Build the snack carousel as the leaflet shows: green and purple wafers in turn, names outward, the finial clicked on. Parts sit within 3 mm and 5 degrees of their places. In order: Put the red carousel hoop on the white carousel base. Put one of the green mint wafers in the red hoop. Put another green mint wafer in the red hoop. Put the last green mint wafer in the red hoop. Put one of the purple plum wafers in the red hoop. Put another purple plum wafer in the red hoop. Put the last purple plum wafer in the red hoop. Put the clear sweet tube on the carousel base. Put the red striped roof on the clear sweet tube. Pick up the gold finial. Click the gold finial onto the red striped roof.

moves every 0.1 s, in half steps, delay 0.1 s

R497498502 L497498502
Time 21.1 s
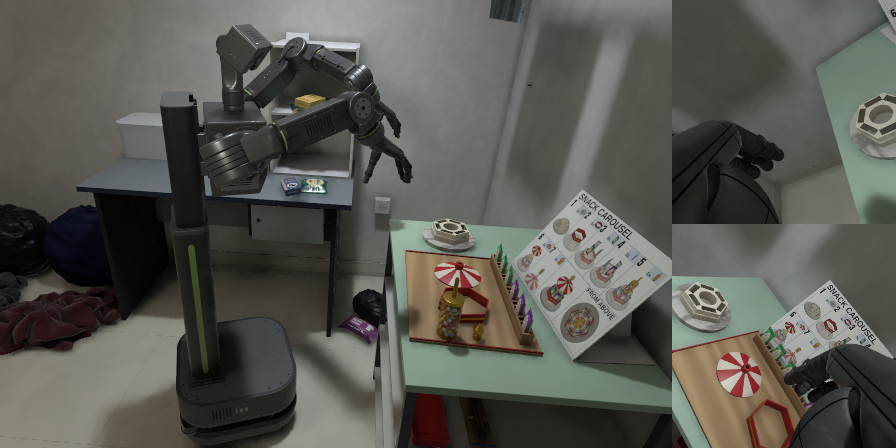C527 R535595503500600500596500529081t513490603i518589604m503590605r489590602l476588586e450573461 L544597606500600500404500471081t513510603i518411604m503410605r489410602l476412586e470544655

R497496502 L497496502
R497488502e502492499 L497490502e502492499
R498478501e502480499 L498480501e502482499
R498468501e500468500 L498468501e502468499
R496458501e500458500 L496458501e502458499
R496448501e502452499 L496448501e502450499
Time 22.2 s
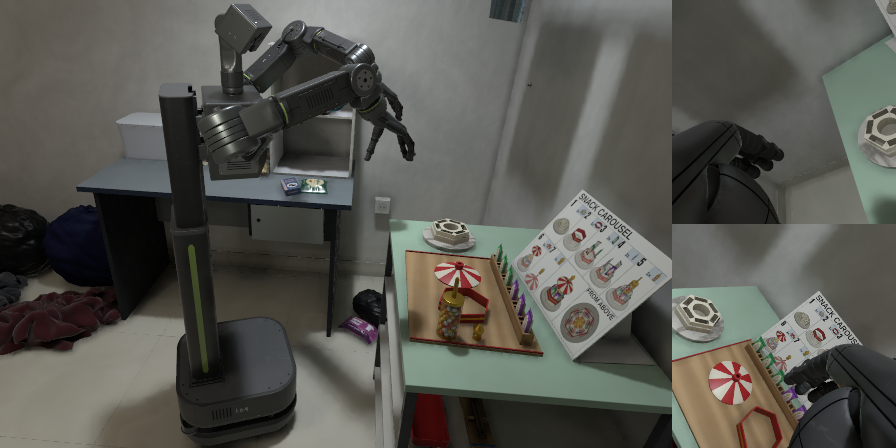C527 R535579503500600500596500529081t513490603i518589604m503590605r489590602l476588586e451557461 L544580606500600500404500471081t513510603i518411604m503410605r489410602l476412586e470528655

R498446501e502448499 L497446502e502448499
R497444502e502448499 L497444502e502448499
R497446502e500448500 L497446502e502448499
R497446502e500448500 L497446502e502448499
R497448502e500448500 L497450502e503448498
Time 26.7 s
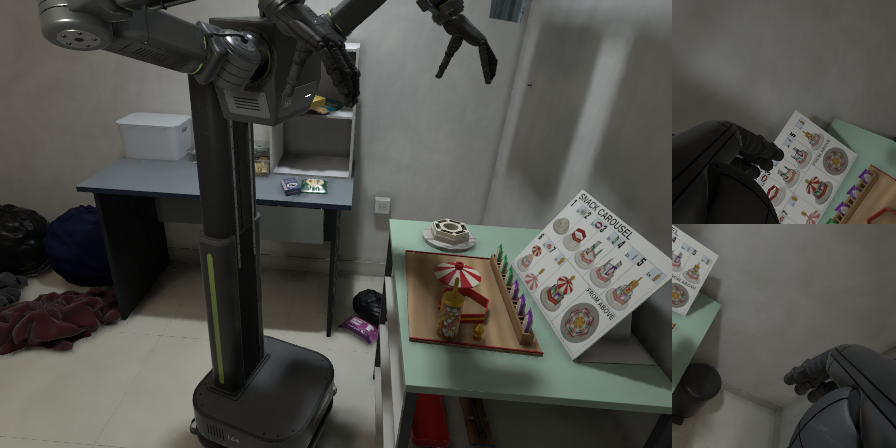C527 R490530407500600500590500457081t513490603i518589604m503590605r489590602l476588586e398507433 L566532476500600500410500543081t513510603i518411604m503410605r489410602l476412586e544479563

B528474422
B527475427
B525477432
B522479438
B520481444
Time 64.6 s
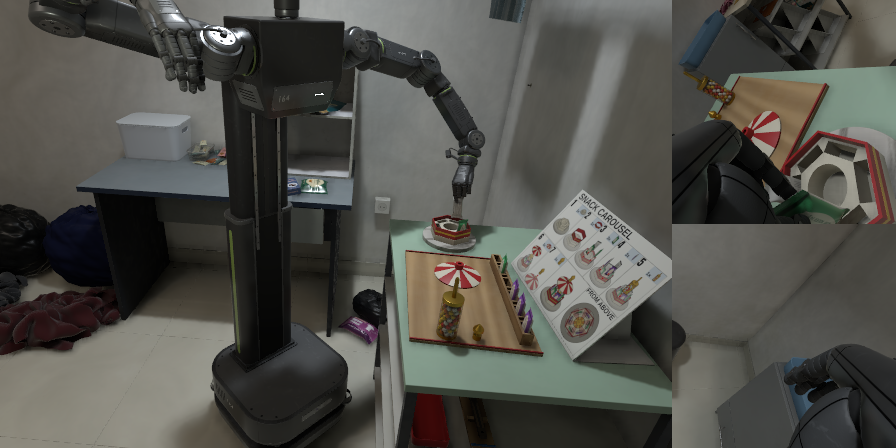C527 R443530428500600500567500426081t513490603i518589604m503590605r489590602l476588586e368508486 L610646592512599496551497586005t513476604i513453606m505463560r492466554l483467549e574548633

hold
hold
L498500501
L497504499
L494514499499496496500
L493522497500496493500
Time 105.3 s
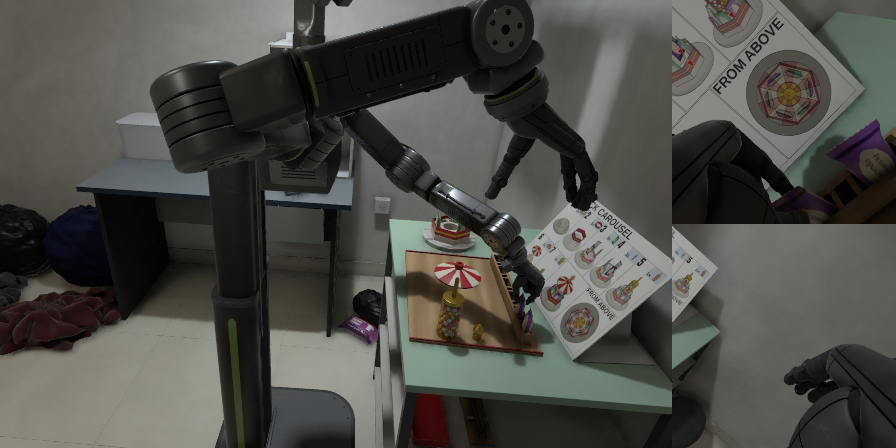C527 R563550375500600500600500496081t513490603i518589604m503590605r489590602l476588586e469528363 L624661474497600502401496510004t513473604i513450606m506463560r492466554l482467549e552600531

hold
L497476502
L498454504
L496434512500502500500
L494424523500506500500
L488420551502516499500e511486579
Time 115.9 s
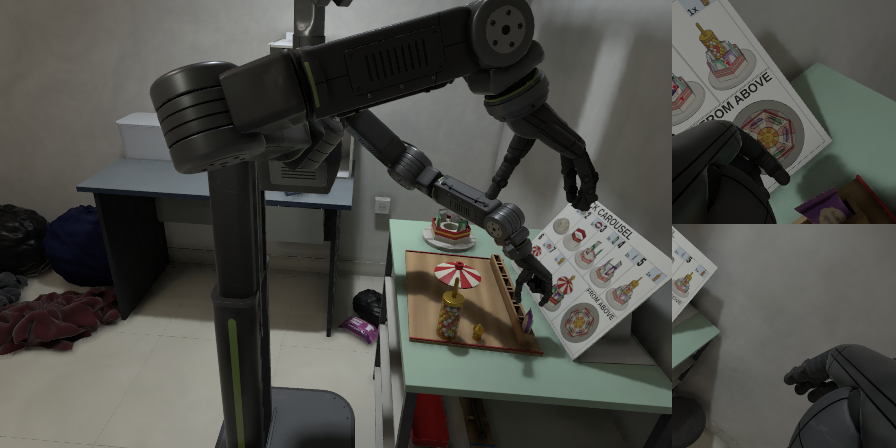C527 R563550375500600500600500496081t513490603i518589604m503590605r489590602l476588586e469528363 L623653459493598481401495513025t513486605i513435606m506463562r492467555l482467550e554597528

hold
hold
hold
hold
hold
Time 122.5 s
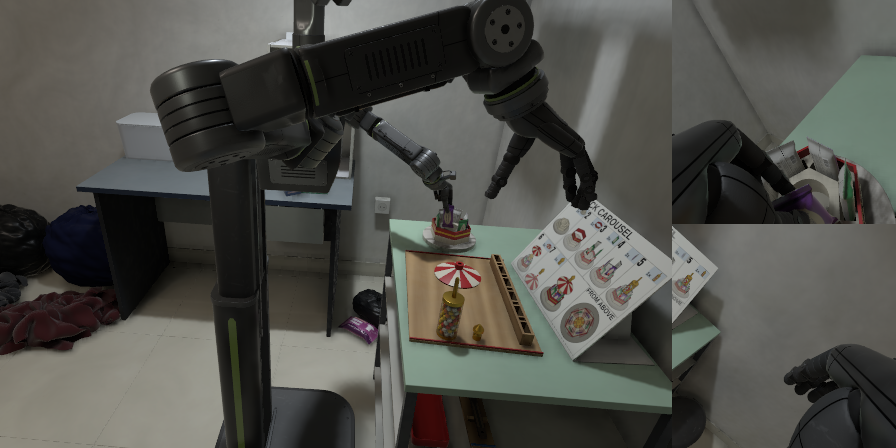C527 R563550375500600500600500496081t513490603i518589604m503590605r489590602l476588586e469528362 L599647575527595482449498414004t513473605i513450606m506463560r491466553l482467549e518578606

L501522497
L499518498
L495510503499498498500
L492504506
L492502506
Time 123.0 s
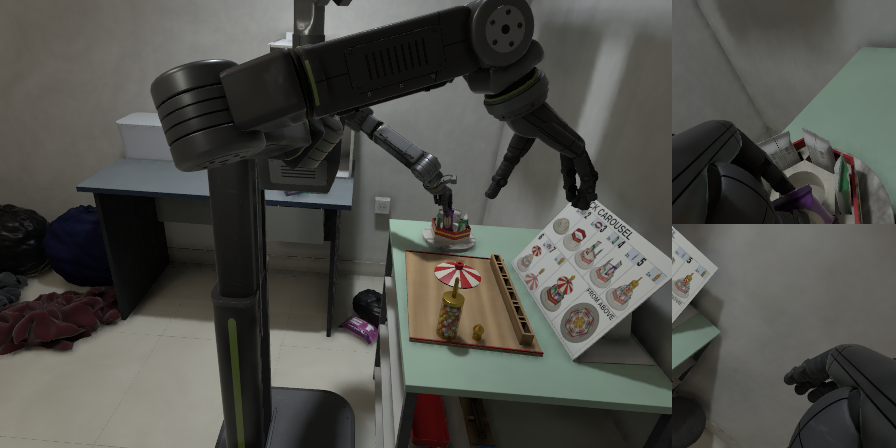C527 R563550375500600500600500496081t513490603i518589604m503590605r489590602l476588586e469528362 L599651575527594481450497413004t513473605i513450606m506463560r491466553l482467549e518580605

L495504503501500502500
L501510497503500505500
L506514494506500508500
L508520490508500512500
L509522489509500513500
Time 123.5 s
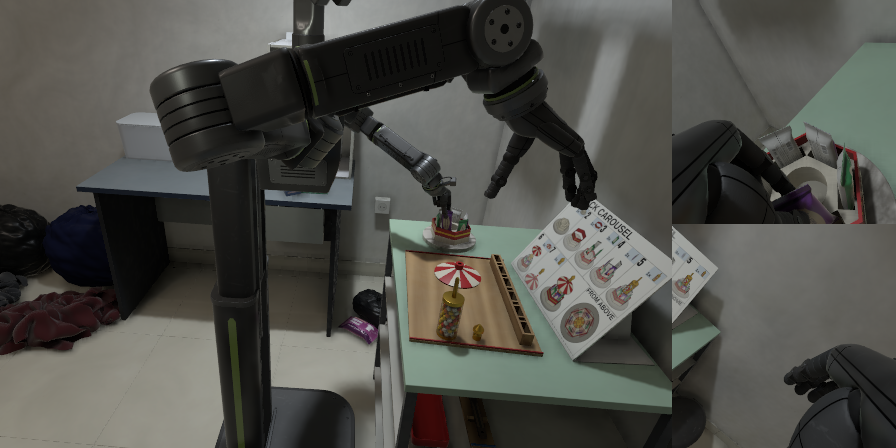C527 R563550375500600500600500496081t513490603i518589604m503590605r489590602l476588586e469528362 L599653575524596483451497413004t513473605i513450606m506463560r491466553l482467549e520583603

L505524489508500512500e526516481
L502524492506500508500
L501520497
L499516498
L500510500
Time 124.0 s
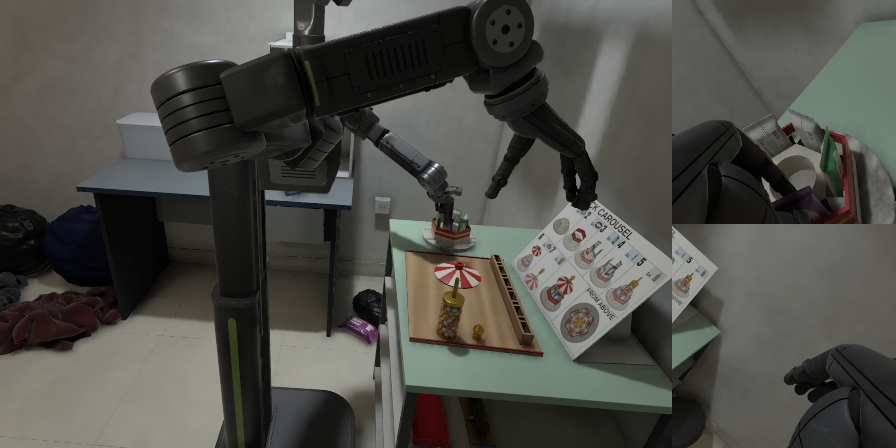C527 R563550375500600500600500496081t513490603i518589604m503590605r489590602l476588586e469528362 L600658573517598487451497413004t513473605i513450606m506463560r491466553l482467549e524586600

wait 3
Lt501498499
Lt500499500i500501500
Lt500501500i500499500
Lt500501500i500499500
Lt500502500i500498500
Lt500503500i500497500
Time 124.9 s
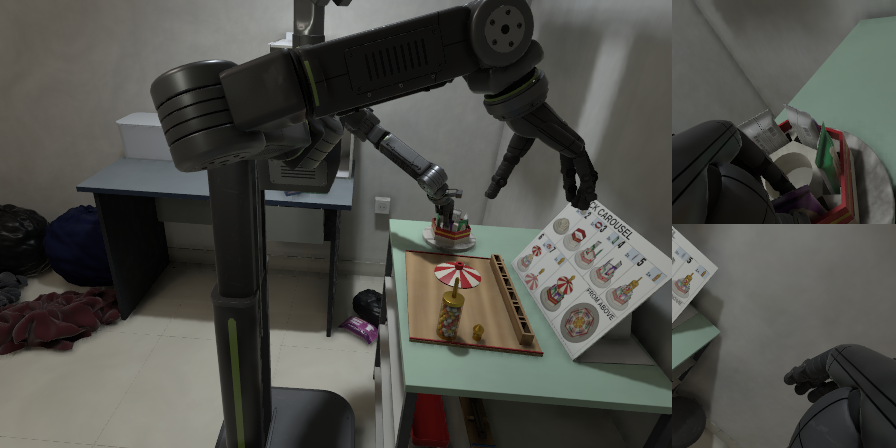C527 R563550375500600500600500496081t513490603i518589604m503590605r489590602l476588586e469528362 L600659573517598487451497413006t513474605i513449606m506463560r491466553l482467549e524586599

Lt500506500i499493500
Lt500510500i499489500m500500501r500500501l500500501
Lt500514500i499486499
Lt500517500i500484499m499500502r500500502
Lt500518500i500483500
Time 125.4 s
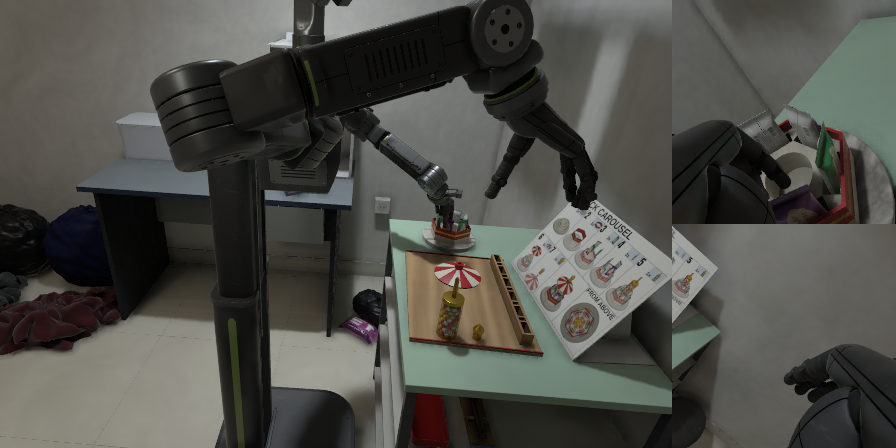C527 R563550375500600500600500496081t513490603i518589604m503590605r489590602l476588586e469528362 L600659573517598487451497413029t512489605i512432605m506463561r491466555l482467550e524586599

Lt500518500i500483500
Lt500515498i500485498m500501502
hold
Lm500500501
Lm500500499
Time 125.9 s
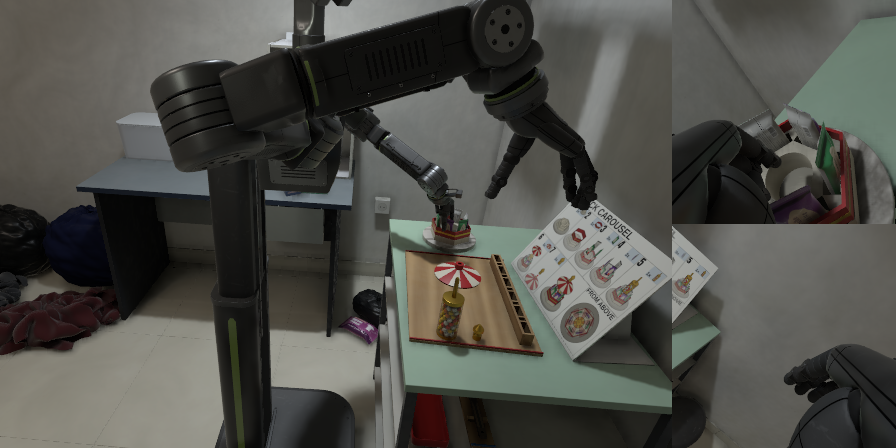C527 R563550375500600500600500496081t513490603i518589604m503590605r489590602l476588586e469528362 L600659573517598487451497413057t512509603i512415605m505464563r491466555l482467550e524586599

Lt500501500
hold
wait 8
L498496501
L497478502
L496456498
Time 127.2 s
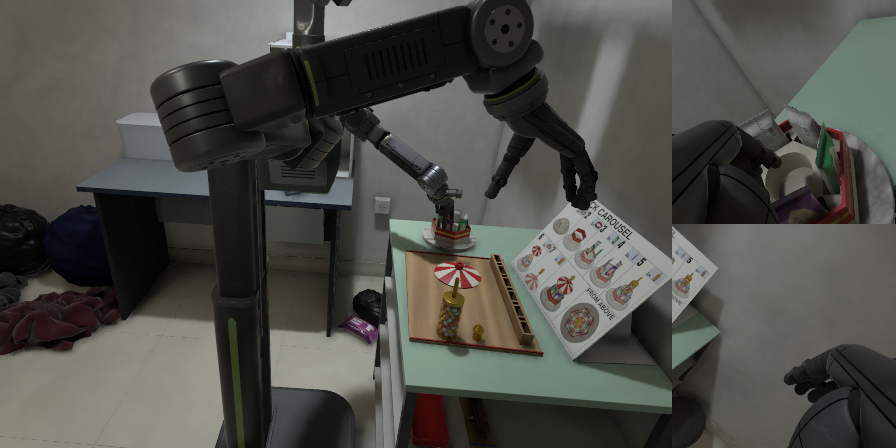C527 R563550375500600500600500496081t513490603i518589604m503590605r489590602l476588586e469528362 L600659573517598487451497413058t512510603i512415605m505464562r491466555l482467550e524586600

L493442483500506500500
L491440461501514502500
L483450427502526503500
L478460397503536505500
L475470375504544507500e540498481
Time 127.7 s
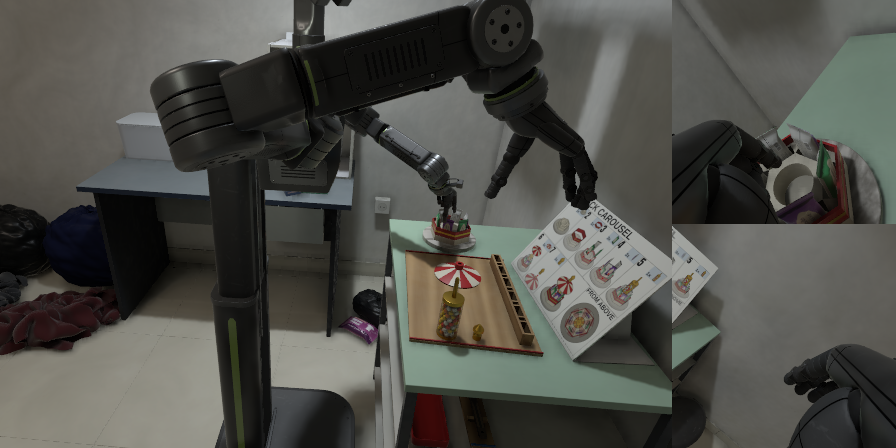C527 R563550375500600500600500496081t513490603i518589604m503590605r489590602l476588586e469528362 L598648565515598487443498418058t512510603i512415605m505464562r491466555l482467550e525583601

L472472367504546507500e568470476
L471474366505546504500e593442470
L470474368505546504500e604430458
L471476370505546504500e607430444
L471476373506546506500e602436430
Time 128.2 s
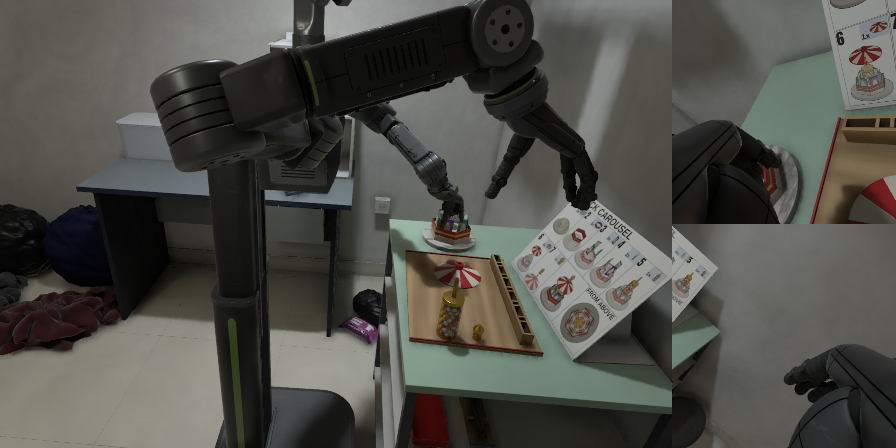C527 R563550375500600500600500496081t513490603i518589604m503590605r489590602l476588586e469528362 L592642536508599487419499442058t512510603i512415605m505464562r491466555l482467550e543574593

L471474373508546504500e596442417
L470474371507548503500e587450406
L470474368507548503500e581448398
L470476368507546503500e577440384
L470476368507546500500e570432370
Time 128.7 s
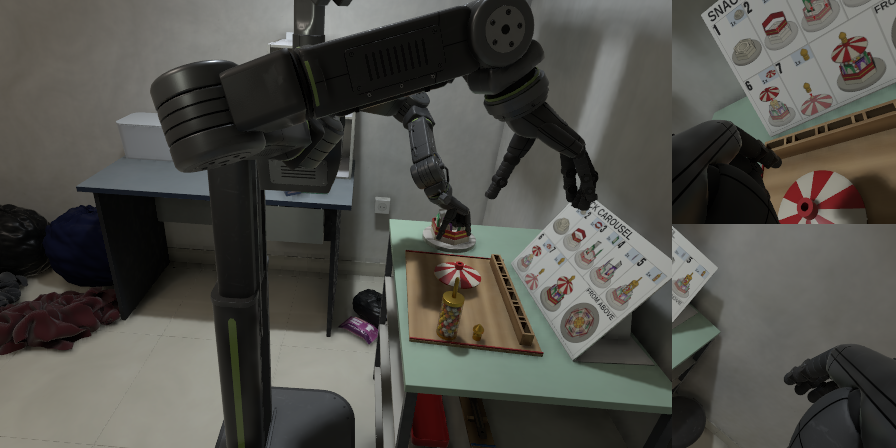C527 R563550375500600500600500496081t513490603i518589604m503590605r489590602l476588586e469528362 L586637508502600491404499474058t512510603i512415605m505464562r491466555l482467550e562562573

L469476370507546500500e556432364
L469478370507546500500e541442370
L469482370507546500500e526460377
L470488368506546498500e514482380
L470494371506544498500e507496395
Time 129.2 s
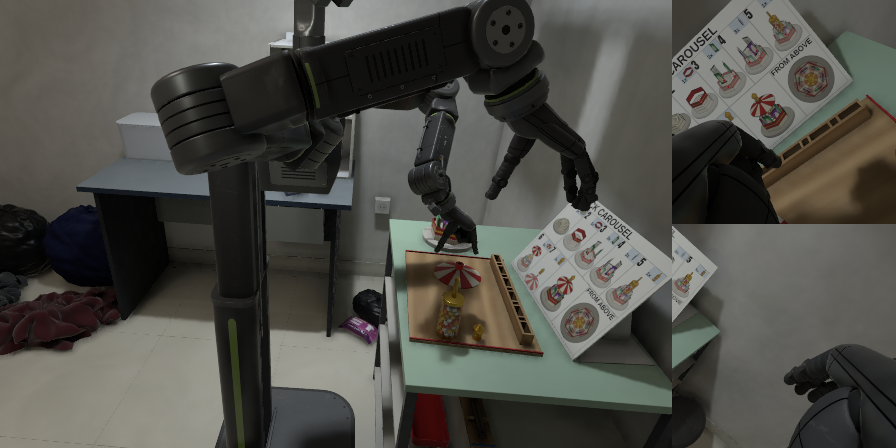C527 R563550375500600500600500496081t513490603i518589604m503590605r489590602l476588586e469528362 L580633479499600497400500508058t512510603i512415605m505464562r491466555l482467550e571551544

L474500392503538498500e500504409
L479504418502530499500
L488504453
L494502480
hold
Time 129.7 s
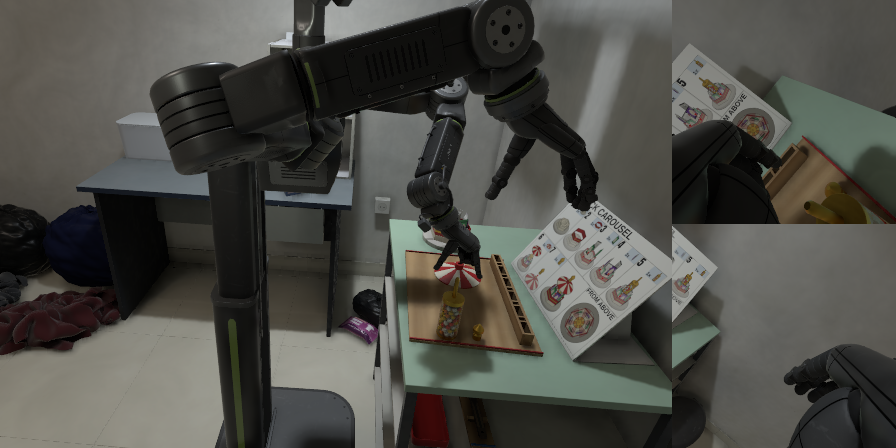C527 R563550375500600500600500496081t513490603i518589604m503590605r489590602l476588586e469528362 L576633459500600500405500530058t512510603i512415605m505464562r491466555l482467550e571552531

hold
hold
hold
hold
L498500504
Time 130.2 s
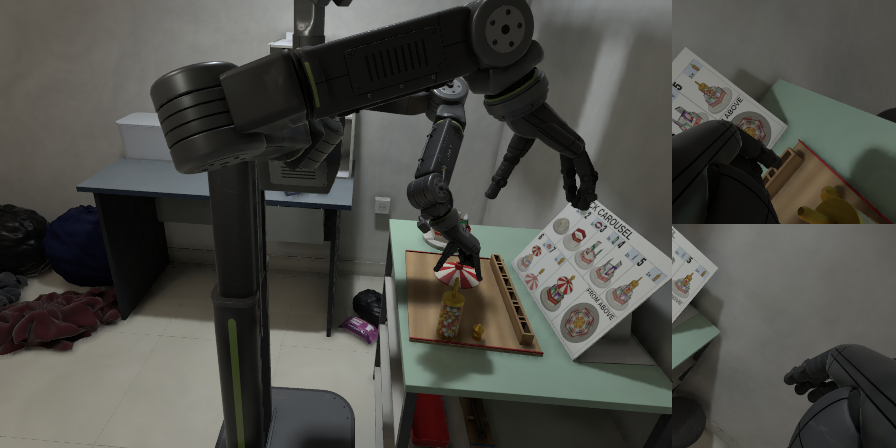C527 R563550375500600500600500496081t513490603i518589604m503590605r489590602l476588586e469528362 L576633459500600500405500531058t512510603i512415605m505464562r491466555l482467550e571552531

hold
hold
L498498504
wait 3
Li501496499m500500501
Li503496499m500499510
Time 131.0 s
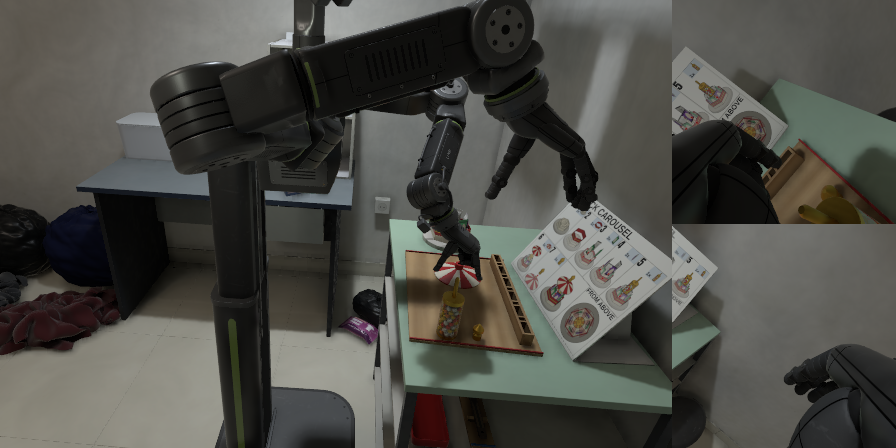C527 R563550375500600500600500496081t513490603i518589604m503590605r489590602l476588586e469528362 L576633459500600500405500530059t512510603i513414605m505464562r491466555l482467550e571552531

Li505496499m499488529
Li506498500m499469539
Lm500451531
Lm501464515
Li501500500m501476501
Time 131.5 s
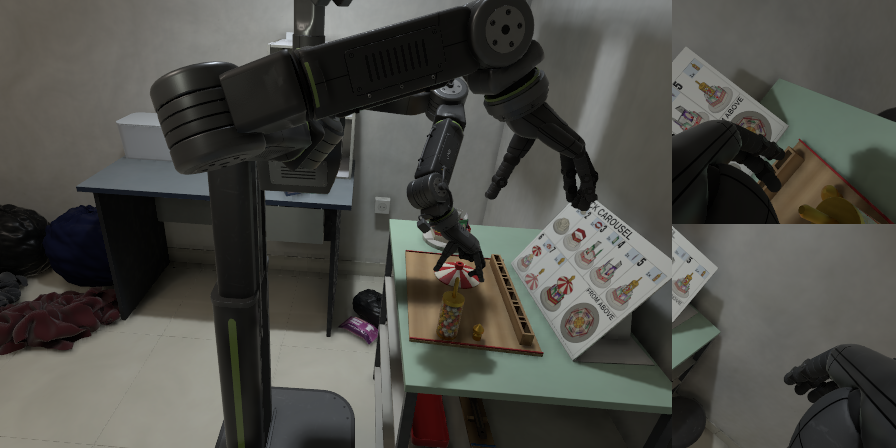C527 R563550375500600500600500496081t513490603i518589604m503590605r489590602l476588586e469528362 L576633459500600500405500530081t512510603i519411604m504421607r491466555l482467550e571552531

Lm501490499
hold
L498510501500502500500t500496501i500507501m500504500
L498526501m500504499
L498552504t500494501i500506501m500504500
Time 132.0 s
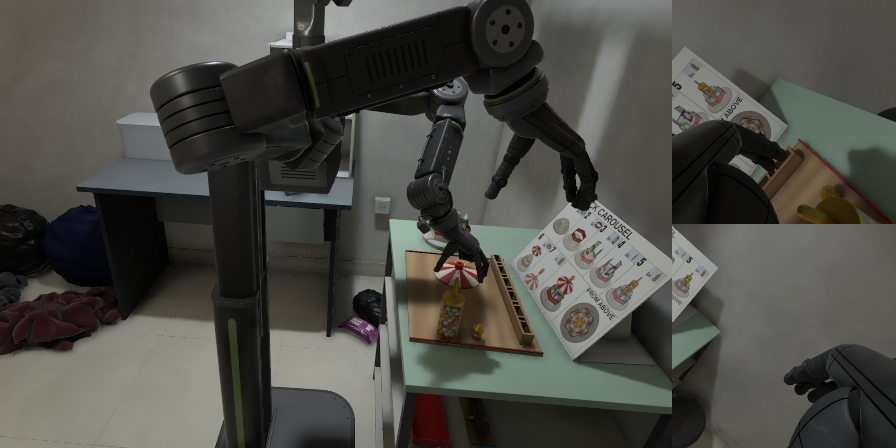C527 R563550375500600500600500496081t513490603i518589604m503590605r489590602l476588586e469528362 L576635459500600500405500531079t513507604i520417605m505415605r491466555l482467550e571554531

L497574502t500494500i500505500m500505500
L497582502t500495500m500505500e489574495
L497572502t500495500i500504500m500505500e487578502
L497550502t500495500i500504500m500505500e488564511
L498526504t500495500i500504500m500505500
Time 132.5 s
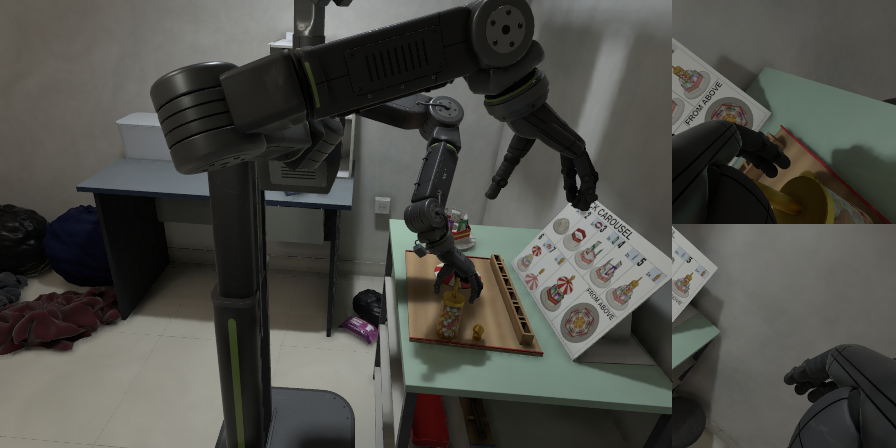C527 R563550375500600500600500496081t513490603i518589604m503590605r489590602l476588586e469528362 L576650459500600500405500531064t513499604i520423606m505422605r491466555l482467550e569568531

Lt500495500i500504500m500505500
Lt500495500i500504500m500505500
Lt500495500i500504500m500505500
Lt500495500i500504500m500505500
Lt500495500i500504500m500505500
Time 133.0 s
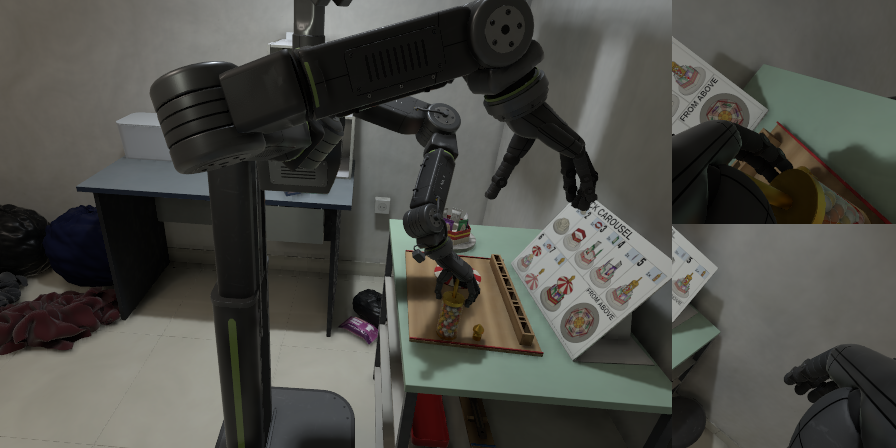C527 R563550375500600500600500496081t513490603i518589604m503590605r489590602l476588586e469528362 L576651459500600500405500531049t513492604i520430606m505430605r491466555l482467550e568569531

Lt500496500i500505500m500505500
Lt500501500i500505500m500505500
Lt500495500i500502500m500502500
Lt501482497i500506499m500507498r500500498l500500499
Lt502470493i499511498m500511496l500500498
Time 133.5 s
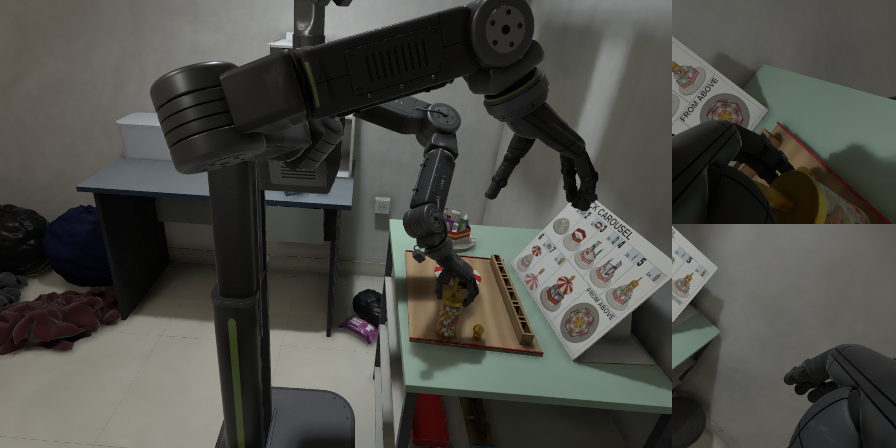C527 R563550375500600500600500496081t513490603i518589604m503590605r489590602l476588586e469528362 L576651459500600500405500531044t513490604i520433606m505433606r491466555l482467550e568569531

Lt502469492i499514497m500514495r500500498l501500498
Lt502469492i498517497m500516496r500500498l501499498
L498486501r500500498l501499498
L498464501m500516496r500500498l500500498
L498432501r500500498l500500498
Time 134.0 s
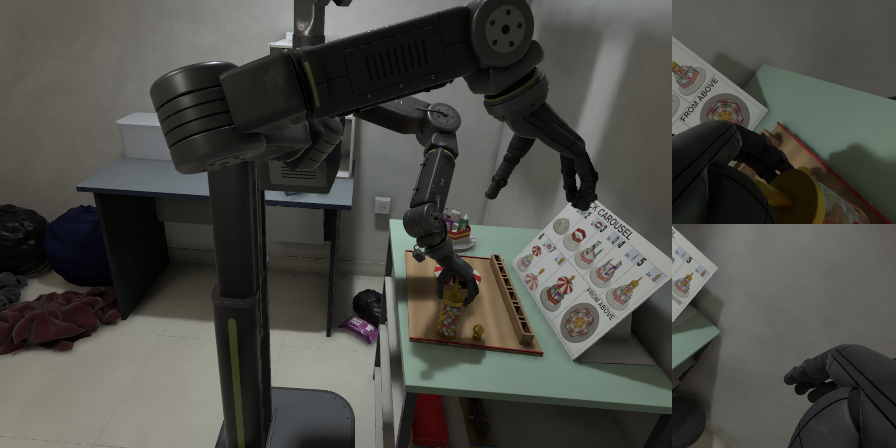C527 R563550375500600500600500496081t513490603i518589604m503590605r489590602l476588586e469528362 L576649459500600500405500531042t512488604i520434605m505433605r491466552l482466546e569568532

L498400501502496499500e514434510
L499378510502494499500i499515497r500500498l500500498e514420517
L503368522500494500500e512396521
L509380547500494500500t503468491r500499498l500499498e506388542
L516402578500494500500e499398570
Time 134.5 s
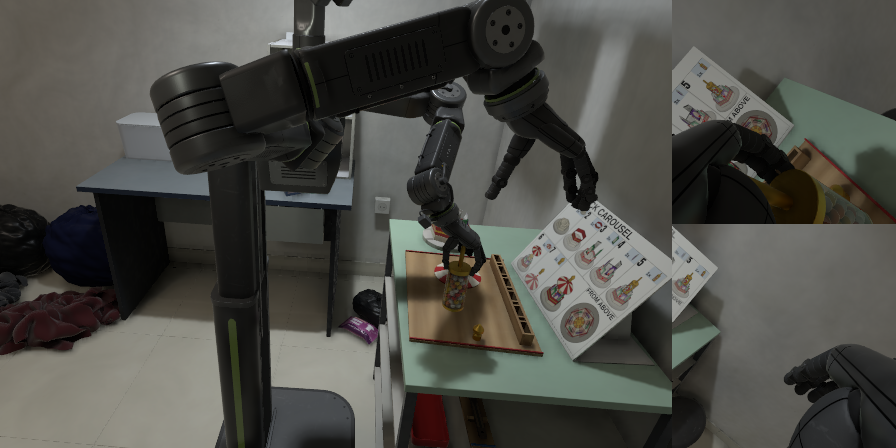C527 R563550375500600500600500496081t513490603i518589604m503590605r489590602l476588586e469528362 L577626462500600500404500528042t512488604i521434605m505433605r492466549l482466544e571551537

L523430607500494500500e488404587
L528454625500492500500e480424607
L531474633501492502500t504469491r500499499
L530486636501492502500
L531494638501494502500
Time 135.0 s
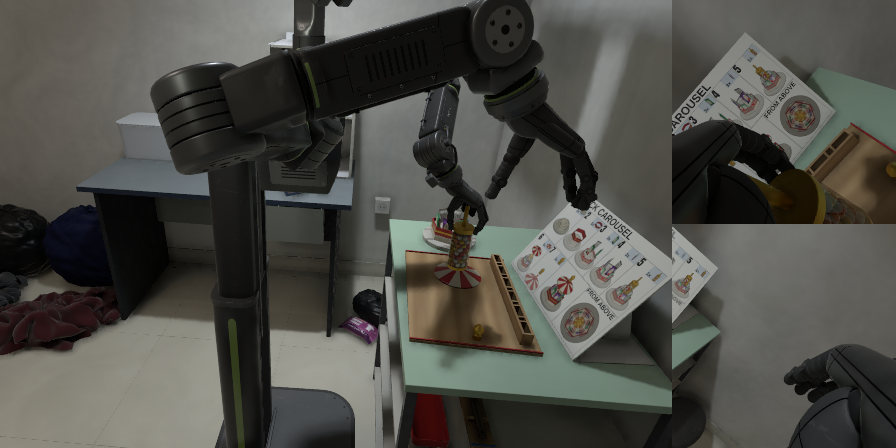C527 R563550375500600500600500496081t513490603i518589604m503590605r489590602l476588586e469528362 L583616488500600500403500523042t513488604i521434605m505433605r492464547l482465543e567536561

L531498638502494499500
L530498636502494499500e432512629
L530498636500492500500e421524624
L530498636500492500500e410530622
L530500636e403540610
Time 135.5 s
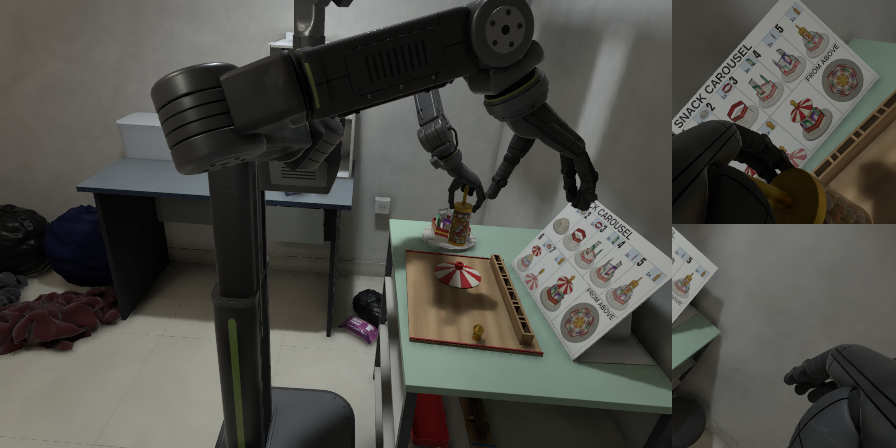C527 R563550375500600500600500496081t513490603i518589604m503590605r489590602l476588586e469528362 L590615517500600499402500518042t514488604i521433605m505433605r492464547l482465543e551539589

L530500636502494499500
L530498636502494499500
L530498636502492499500e408526564
L529498634500492500500
L529502634500492500500
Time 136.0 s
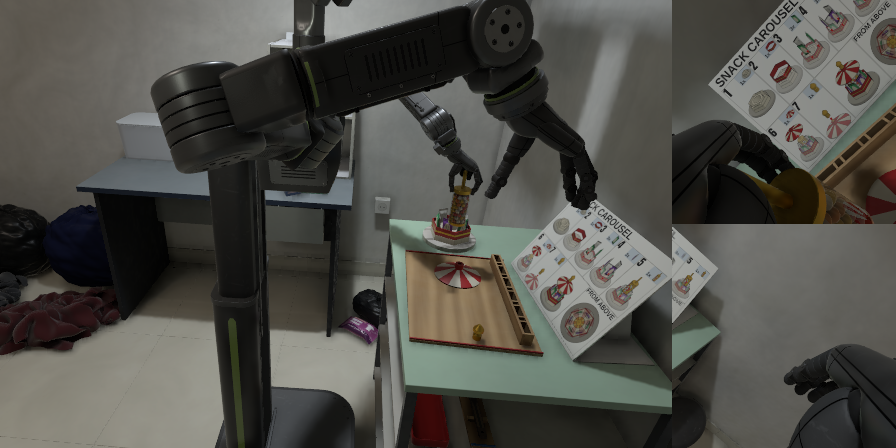C527 R563550375500600500600500496081t513490603i518589604m503590605r489590602l476588586e469528362 L597616546500600500401500514042t514488604i521433605m505433605r492464547l482465543e530546606

L532504635500494500500
L531516630502494499500
L529532627502492499500
L525556613502492499500
L520582595500492500500
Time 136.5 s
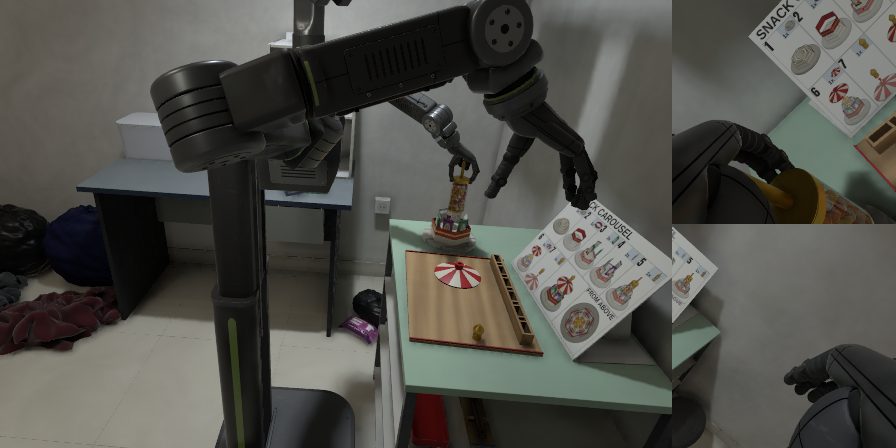C527 R563550375500600500600500496081t513490603i518589604m503590605r489590602l476588586e469528362 L604621574500600500400500509042t514488604i521433605m505433605r492464547l482465543e520549611

L515592567
L508586538502496499500
L501562516t501469491i497516497
hold
L497510499
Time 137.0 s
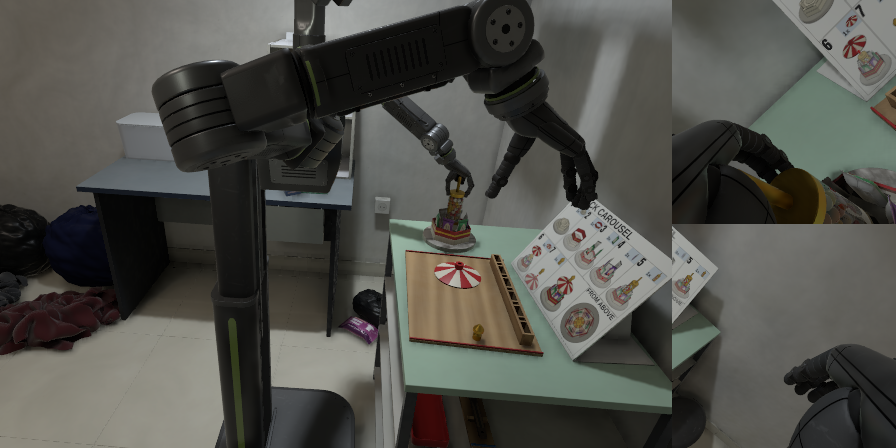C527 R563550375500600500600500496081t513490603i518589604m503590605r489590602l476588586e469528362 L606637583500600500400500506042t513488604i520433605m505433605r492464547l482465543e524553609

hold
hold
hold
hold
hold
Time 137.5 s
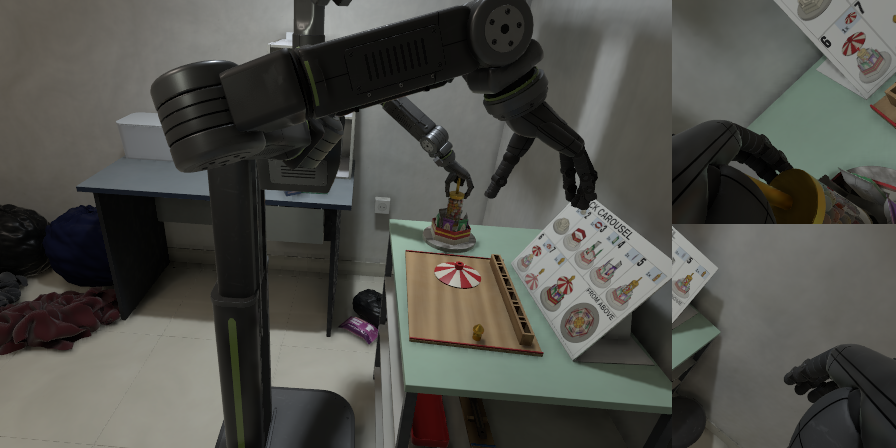C527 R563550375500600500600500496081t513490603i518589604m503590605r489590602l476588586e469528362 L606637583500600500400500506042t513488604i520433605m505433605r492464547l482465543e524553609

L498496497
hold
hold
hold
L499508498
L497516499501500502500
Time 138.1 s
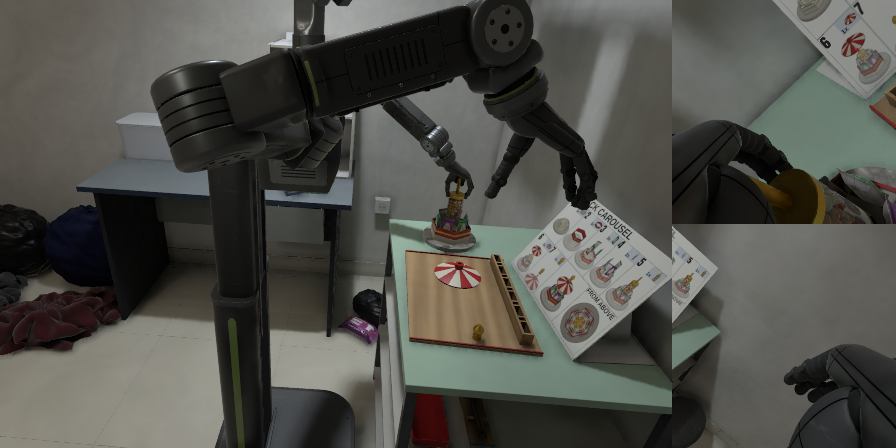C527 R563550375500600500600500496081t513490603i518589604m503590605r489590602l476588586e469528362 L606637583500600500400500506042t513488604i519433605m505433605r492464547l482465543e524553609

L497520499
L498518501
L498518501
L498522501
L497526499
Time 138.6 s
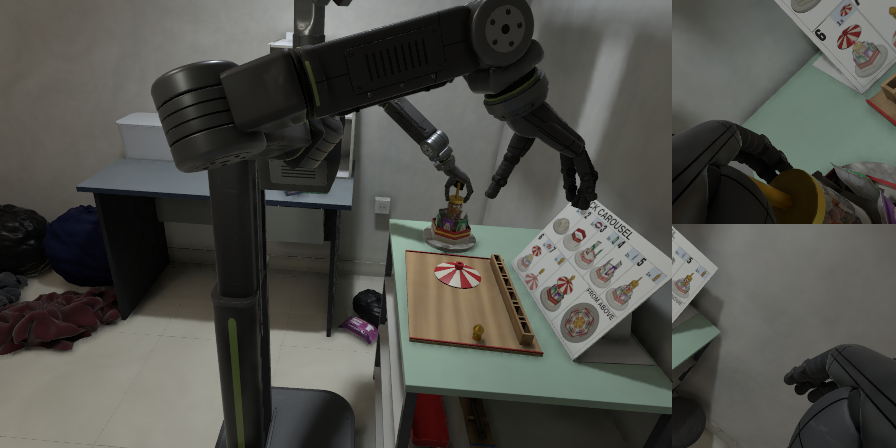C527 R563550375500600500600500496081t513490603i518589604m503590605r489590602l476588586e469528362 L606642583499600501400499506042t513488604i519433605m505433605r492464547l482465543e526555608

L499528498
L497528499500498500500
L497524499
L497516499
L498506501500500500500
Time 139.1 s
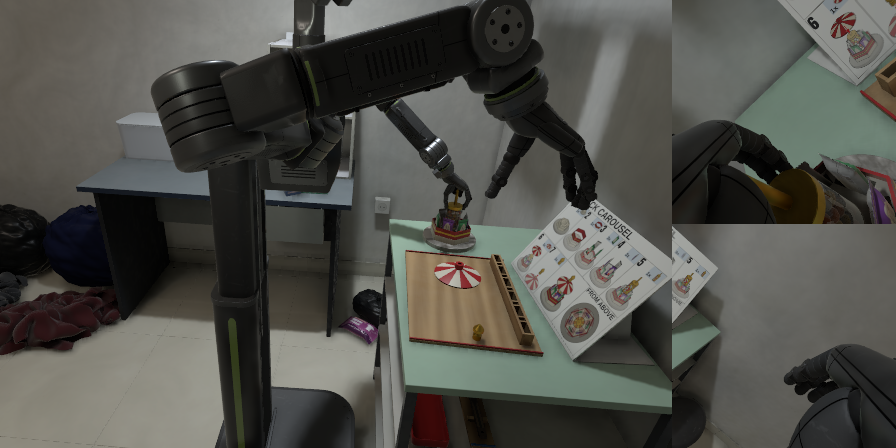C527 R563550375500600500600500496081t513490603i518589604m503590605r489590602l476588586e469528362 L606648583499600501400499505042t513488604i519433605m505433605r492464547l482465543e529558607

hold
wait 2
L497500499t501476495i499512498m500512497
Lt500492499i500504499m500504499
Lt500501500i500499500m500499500
Lt500501500i500499500m500499500
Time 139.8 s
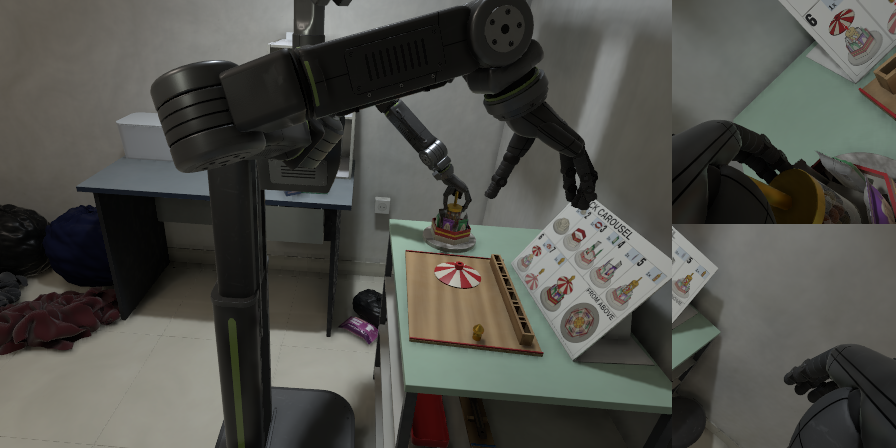C527 R563550375500600500600500496081t513490603i518589604m503590605r489590602l476588586e469528362 L606649583499600501400499505045t513490604i520432605m505432605r492464547l482465543e529558607

Lt500501500i500498500m500498500
Lt500502500i500498500m500498500
Lt500506500i500494500m500495500r500500501l500500501
Lt500508500i500492500m500492500r500501504l501502502
Lt500505500i500495500m500494500r500501503l500501504
Li500499500m500498500r500501506l500501503
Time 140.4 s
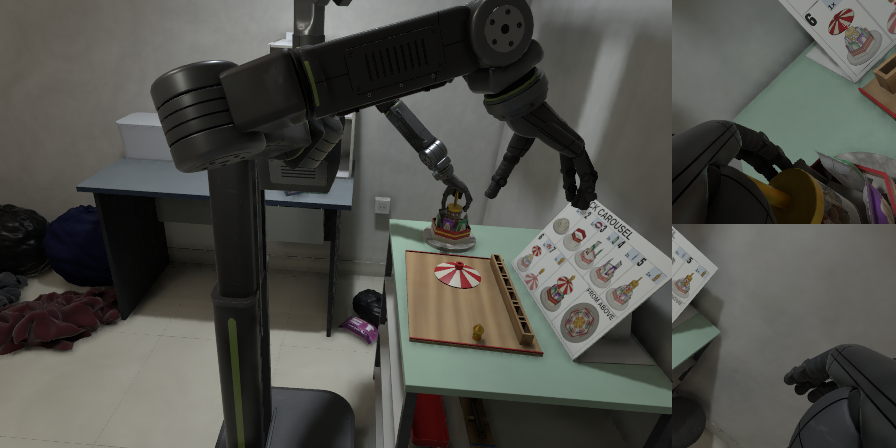C527 R563550375500600500600500496081t513490603i518589604m503590605r489590602l476588586e469528362 L606649583499600501400499505061t513497605i520424605m505424605r492465550l482467545e529558607

Lr500501504
Lr500501504l500500501
Ll500500501
Lt500499500l500500501
L498496501l500500501
L498478501l501500501
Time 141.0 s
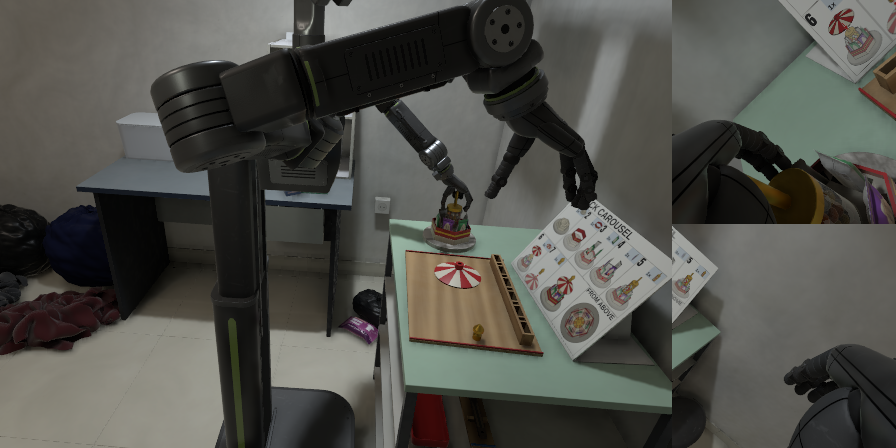C527 R563550375500600500600500496081t513490603i518589604m503590605r489590602l476588586e469528362 L606649583499600501400499505060t513497604i520424605m505424605r492467555l482467548e529558607

L499458498l501500502
L497438488
L495434470
L490454437e503482501
L486486406
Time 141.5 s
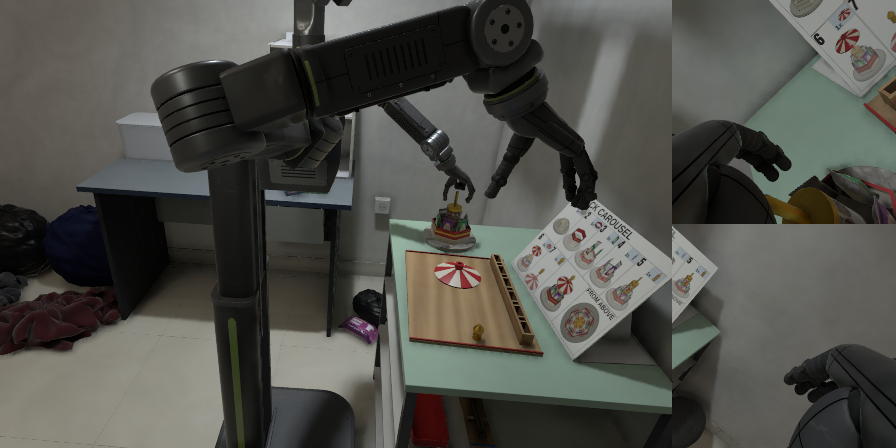C527 R563550375500600500600500496081t513490603i518589604m503590605r489590602l476588586e469528362 L605638578500600501400500505060t513497604i520425605m505424605r492467555l482467550e526554609

L484516386
L484536378
L484546378
L483550380499500498500
L482552382e563548446
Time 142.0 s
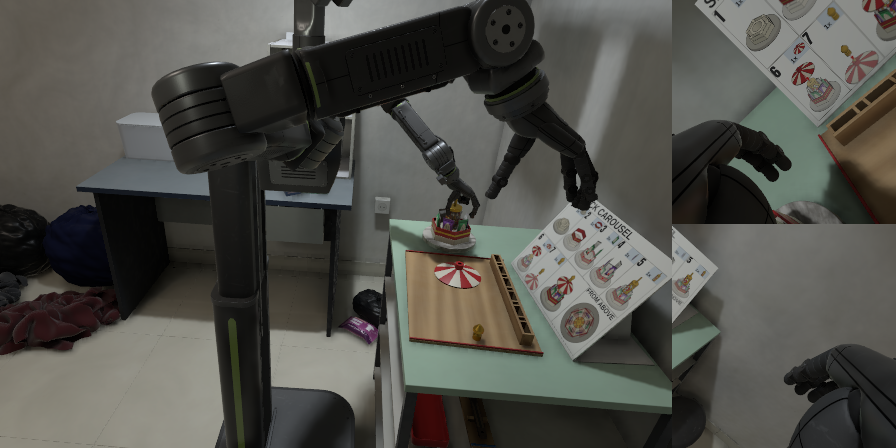C527 R563550375500600500600500496081t513490603i518589604m503590605r489590602l476588586e469528362 L603645553499600501400499505060t513497604i520425605m505424605r492467555l482467550e537560602

L483556384e563550439
L483558387e560556431
L484560393e553558429
L486554411497500499500e540552437
L489544436e527540451
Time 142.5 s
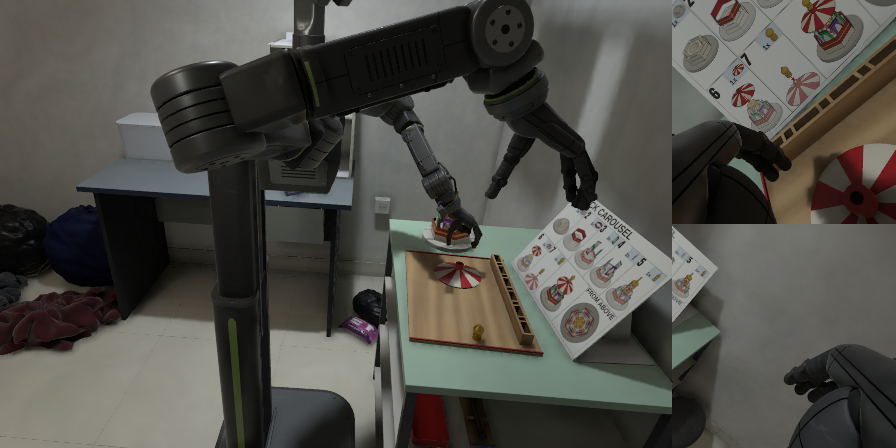C527 R563550375500600500600500496081t513490603i518589604m503590605r489590602l476588586e469528362 L600657529500600501400500505060t513497604i520425605m505424605r492467555l482467550e549572588

L493526464
L496512486
hold
hold
hold
hold
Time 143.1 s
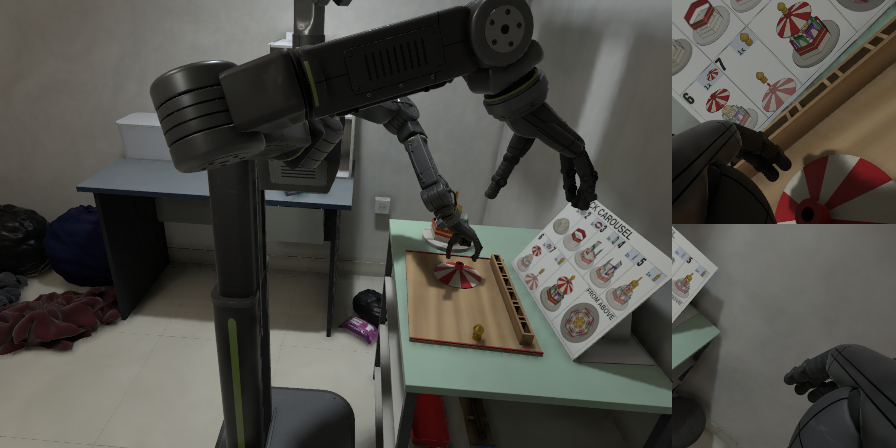C527 R563550375500600500600500496081t513490603i518589604m503590605r489590602l476588586e469528362 L599661524500600500400500505060t513497604i520425605m505424605r492467555l482467550e551575584

hold
hold
L498498504
hold
hold
L499500503
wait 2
L498512501t500495500i500506500m500505500
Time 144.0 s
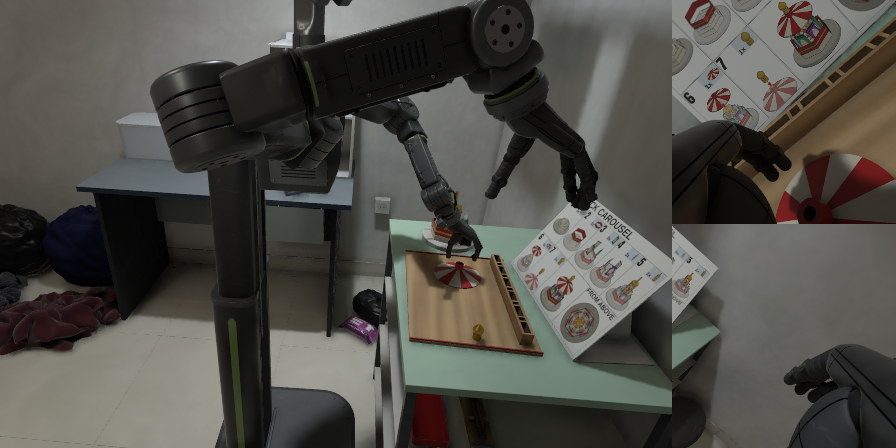C527 R563550375500600500600500496081t513490603i518589604m503590605r489590602l476588586e469528362 L599661525500600500400500505060t513497604i520425605m505424605r492467555l482467550e551575584

L496526501
L496534501t500495500i500505500m500505500
L496534501t500495500i500505500m501505500
L497522502t500496500i500505500m501505500
Lt500496500i500505500m500505500
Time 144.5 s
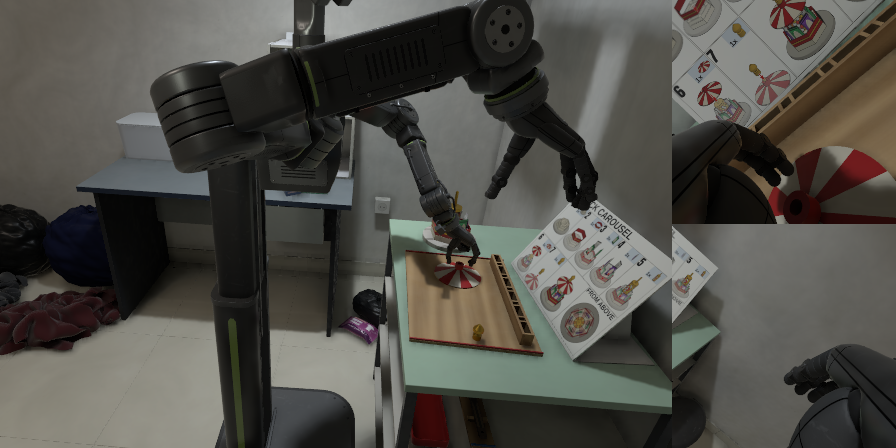C527 R563550375500600500600500496081t513490603i518589604m503590605r489590602l476588586e469528362 L599667525500600500400500505046t513490605i520432605m505431605r492467555l482467550e551578582

Lt500496500i500505500m500505500
Lt500496500i500505500m500505500
Lt500496500i500505500m500505500
Lt500496500i500505500m500505500
Lt500496500i500505500m500505500
